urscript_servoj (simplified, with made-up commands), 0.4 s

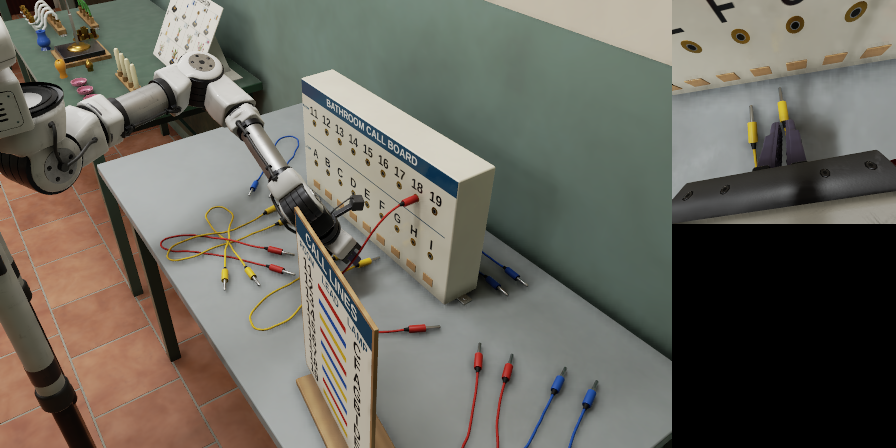R joints -23 93 113 114 -49 -74 -106, 734 -209 44, 54 4 -84, 6 -100 -1, 7. Torso joints 686. Base. Camera 153 -1014 885, 44 66 -60, 82 -57 -2
servoj([-0.4100, 1.6292, 1.9793, 1.9869, -0.8535, -1.2867, -1.8522])
rq_move(238)
set_torso([0.686])
set_base([0.000, 0.000, 0.0000])

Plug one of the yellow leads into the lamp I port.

servoj([-0.4028, 1.6131, 1.9814, 1.8896, -0.8611, -1.2327, -1.7838])
rq_move(180)
set_torso([0.690])
set_base([0.000, 0.000, 0.0001])
